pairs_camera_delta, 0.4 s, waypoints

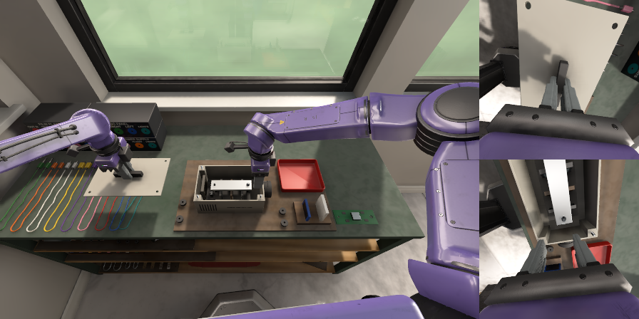R 59 58 671, 1 62 78, 0 -78 62, 52. L -366 45 663, 0 62 78, -1 -78 62, 13. Base. Head -6 52. Camera 727, 0 -62 -78

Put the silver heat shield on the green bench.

R: position x=-89 y=-16 z=+6 rotation rx=+0.2 ry=-0.4 rz=+0.4 | L: position x=+0 y=+0 z=-1 grip=-6
